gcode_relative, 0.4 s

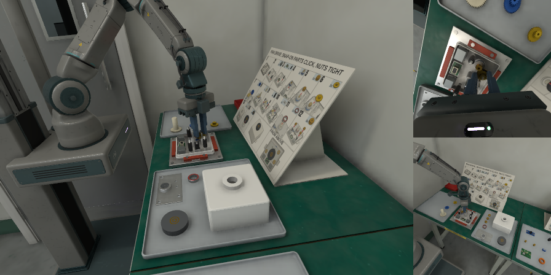R 469 -89 52, 1 -1 -100, 84 55 0, 22. Base. Camera 447 -750 376, 6 88 -47, 99 -11 -9

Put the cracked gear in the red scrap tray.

G91 G1 X-0.1 Y-0.1 Z-0.4 A0.0 B0.0 C0.0 S0.0
